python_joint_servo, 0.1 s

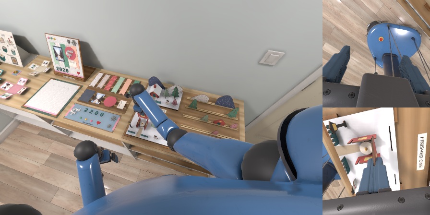R joints -25 29 72 0 -101 145, 555 6 147, -1 0 -100, 87 -50 -1, 2. L joints 4 -20 132 0 -112 -4, 299 232 156, 0 -1 -100, 0 -100 1, 94. Torso joints 786. Base. Camera 99 -15 898, 53 -12 -84, -22 -98 0
right.servo_j([-0.435, 0.501, 1.253, 0.004, -1.759, 2.531])
right.gripper.move(0.002)
left.servo_j([0.078, -0.350, 2.298, 0.005, -1.949, -0.076])
left.gripper.move(0.094)
torso.move(0.786)
base.move(0.000, 0.000, 0.000)

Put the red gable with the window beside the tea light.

right.servo_j([-0.438, 0.501, 1.240, 0.005, -1.744, 2.534])
right.gripper.move(0.000)
left.servo_j([0.079, -0.350, 2.298, 0.006, -1.949, -0.077])
